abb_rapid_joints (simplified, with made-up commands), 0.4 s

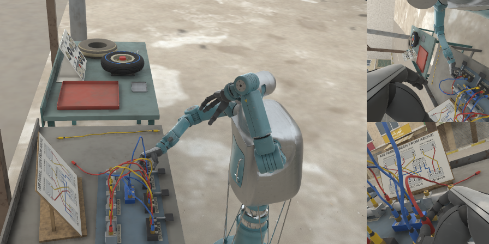R joints 61 40 -70 104 20 -31 116, 579 -31 922, 17 86 -48, 98 -19 0, 2, tips 18 35 106, 19 58 108, 7 46 62. L joints 149 54 -70 83 125 -102 -49, 388 277 1392, 58 5 -81, 0 100 6, 96, tips 15 12 123, 21 -106 124, 4 -106 125. Torso joints 264. Base. Camera 753 1646 2153, -17 -85 -49, -98 16 7
T_ROB_R: MoveAbsJ [60.5,39.6,-70.0,104.4,20.5,-31.2,116.0], v10, fine, tool0;
T_ROB_R: g_MoveTo 2.0;
T_ROB_R: Set_thumb [18.1,34.8,106.3];
T_ROB_R: Set_index [19.0,57.9,108.0];
T_ROB_R: Set_middle [6.7,45.7,61.7];
T_ROB_L: MoveAbsJ [148.9,54.3,-69.9,83.1,125.1,-101.8,-48.9], v10, fine, tool0;
T_ROB_L: g_MoveTo 96.0;
T_ROB_L: Set_thumb [15.2,12.0,123.1];
T_ROB_L: Set_index [21.2,-105.7,124.2];
T_ROB_L: Set_middle [4.1,-106.3,125.3];
Set_torso [263.9];
Set_base [0.0,0.0,0.0];

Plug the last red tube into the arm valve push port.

T_ROB_R: MoveAbsJ [60.6,39.6,-69.9,104.5,20.5,-31.4,116.0], v10, fine, tool0;
T_ROB_R: g_MoveTo 0.0;
T_ROB_R: Set_thumb [19.6,42.6,102.6];
T_ROB_R: Set_index [20.3,49.9,103.8];
T_ROB_R: Set_middle [6.7,44.7,62.7];
Set_base [0.1,-0.3,0.0];
